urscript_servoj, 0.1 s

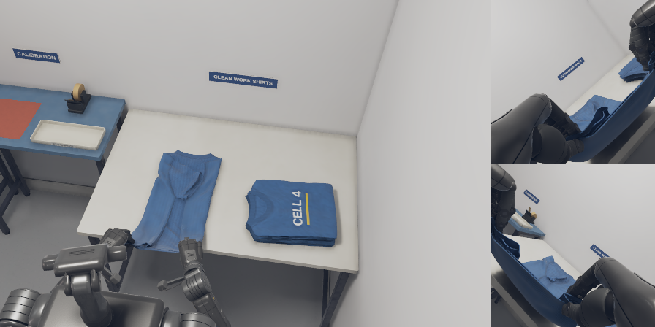R joints -1 27 -25 141 0 -59 25, 392 -106 982, 52 18 -84, 79 28 55, 2, tips 15 37 125, 21 53 127, 4 54 126, -12 45 120, -28 49 110. L joints 0 23 -27 140 -1 -60 22, 394 89 982, 52 -19 -83, -78 29 -55, 0, tips 15 -37 125, 20 -52 126, 3 -51 126, -13 -48 122, -28 -49 110. Torso joints 348. Base. Camera -434 -367 2444, 65 6 -76, 13 -99 4
servoj([-0.0107, 0.4656, -0.4388, 2.4601, 0.0043, -1.0331, 0.4316]) # right
rq_move(251) # right
set_thumb([0.015, 0.037, 0.125]) # right
set_index([0.021, 0.053, 0.127]) # right
set_middle([0.004, 0.054, 0.126]) # right
set_ring([-0.012, 0.045, 0.120]) # right
set_little([-0.028, 0.049, 0.110]) # right
servoj([0.0029, 0.4007, -0.4637, 2.4417, -0.0105, -1.0467, 0.3863]) # left
rq_move(255) # left
set_thumb([0.015, -0.037, 0.125]) # left
set_index([0.020, -0.052, 0.126]) # left
set_middle([0.003, -0.051, 0.126]) # left
set_ring([-0.013, -0.048, 0.122]) # left
set_little([-0.028, -0.049, 0.110]) # left
set_torso([0.348])
set_base([0.000, 0.000, 0.0000])

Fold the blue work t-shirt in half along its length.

servoj([0.1990, 0.4391, -0.4333, 2.4514, 0.1598, -1.2910, 0.4142]) # right
rq_move(255) # right
set_thumb([0.019, 0.072, 0.108]) # right
set_index([0.019, 0.033, 0.118]) # right
set_middle([0.005, 0.043, 0.120]) # right
set_ring([-0.011, 0.044, 0.120]) # right
servoj([0.2105, 0.3642, -0.4557, 2.4318, 0.1286, -1.3169, 0.3649]) # left
set_thumb([0.019, -0.073, 0.109]) # left
set_index([0.019, -0.030, 0.116]) # left
set_middle([0.005, -0.041, 0.120]) # left
